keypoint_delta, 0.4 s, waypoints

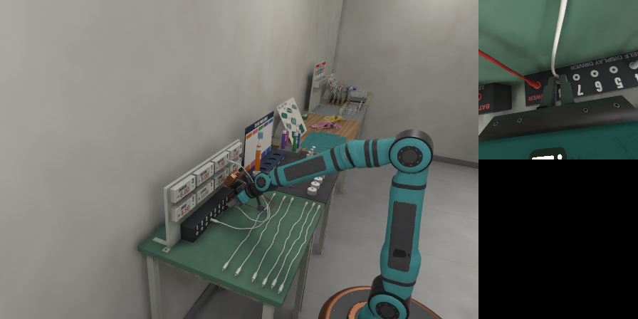R -3 754 1246, -66 69 31, -42 0 -91, 9. Base. Camera 795, 2 39 92, 100 -5 0

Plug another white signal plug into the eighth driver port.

R500500499506499515493499488 B500500500
